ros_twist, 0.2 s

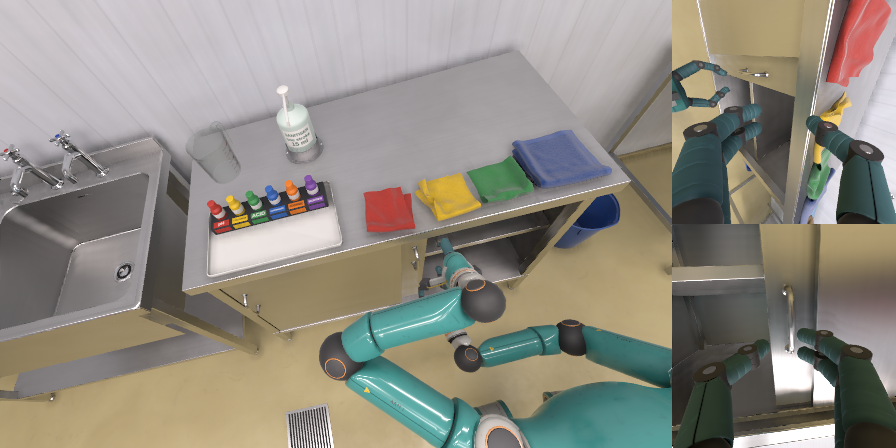R 542 193 636, 99 10 -10, -10 100 0, 30, tips 0 -25 145, 12 22 147, -12 23 146. L 515 196 912, 70 -1 -71, 71 0 70, 49, tips 0 34 145, 12 -33 147, -12 -33 147. Base. Camera 210 379 1665, 53 6 -85, -18 -97 -18

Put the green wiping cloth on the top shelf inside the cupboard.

right_twist: {linear: {x: 0.000, y: 0.000, z: 0.000}, angular: {x: 0.00, y: 0.00, z: 0.00}}
right_gripper: {position: 0.030}
right_thumb: {thumb_x: 0.000, thumb_y: 0.000, thumb_z: 0.000}
right_index: {index_x: 0.000, index_y: 0.000, index_z: 0.000}
right_middle: {middle_x: 0.000, middle_y: 0.000, middle_z: 0.000}
left_twist: {linear: {x: 0.000, y: 0.000, z: 0.000}, angular: {x: 0.00, y: 0.00, z: 0.00}}
left_gripper: {position: 0.050}
left_thumb: {thumb_x: 0.000, thumb_y: 0.000, thumb_z: 0.000}
left_index: {index_x: 0.000, index_y: 0.000, index_z: 0.000}
left_middle: {middle_x: 0.000, middle_y: 0.000, middle_z: 0.000}
cmd_vel: {linear: {x: -0.143, y: -0.111}, angular: {z: -0.03}}
